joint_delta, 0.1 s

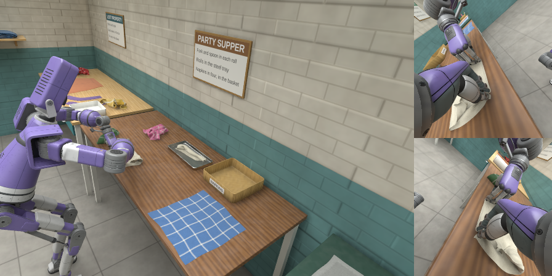R joints 117 52 -102 119 88 -39 -23, 436 -62 16, 9 1 -100, 9 100 2, 0, tips 14 38 125, 22 49 125, 4 48 126, -13 47 121. L joints 91 53 -71 117 84 -57 -30, 439 80 15, 9 -1 -100, -8 100 -1, 0, tips 15 -38 125, 24 -49 125, 4 -48 126, -13 -47 121. Torso joints 343. Base. Camera -12 -1414 937, 57 68 -46, 79 -61 7

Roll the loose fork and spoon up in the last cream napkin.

R501501503500506498496500t504527489i498486494m501492496r500500500 L502499502499505497499501t503475489i496514494m500507496r500500500 B500500500
